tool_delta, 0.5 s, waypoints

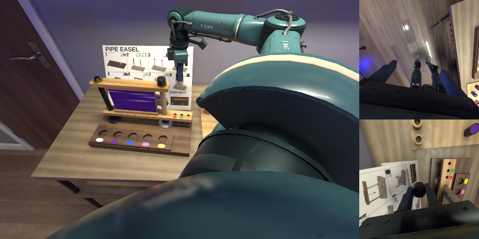R 0 377 584, 0 100 -1, 12 -1 -99, 31. L -388 250 -33, 0 100 0, 56 0 83, 110. Base. Head -56 48. Camera 587, 0 75 67, 100 0 0

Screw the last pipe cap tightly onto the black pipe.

R402506463500500394470 L500500500 B500500500
